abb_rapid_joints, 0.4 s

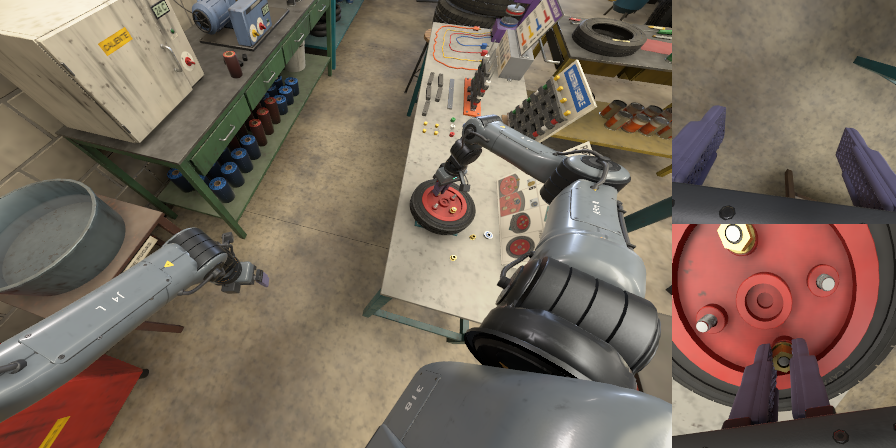R joints -16 77 3 65 -73 -6 89, 282 -717 95, 0 0 -100, 45 89 0, 16. L joints 103 2 -130 85 -49 17 -50, 501 17 160, 0 -4 -100, -71 -71 3, 94. Torso joints 504. Base. Camera 205 -46 818, 33 -34 -88, -72 -69 0
T_ROB_R: MoveAbsJ [-16.0,77.2,3.3,65.2,-72.8,-5.8,88.7], vmax, fine, tool0;
T_ROB_R: g_MoveTo 16.0;
T_ROB_L: MoveAbsJ [103.4,2.2,-130.4,85.1,-48.9,16.7,-50.4], vmax, fine, tool0;
T_ROB_L: g_MoveTo 94.0;
Set_torso [503.7];
Set_base [0.0,0.0,0.0];

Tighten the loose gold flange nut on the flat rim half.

T_ROB_R: MoveAbsJ [-16.6,77.2,3.6,65.5,-72.5,-5.8,88.4], vmax, fine, tool0;
T_ROB_R: g_MoveTo 27.0;
Set_base [0.0,-0.1,0.0];
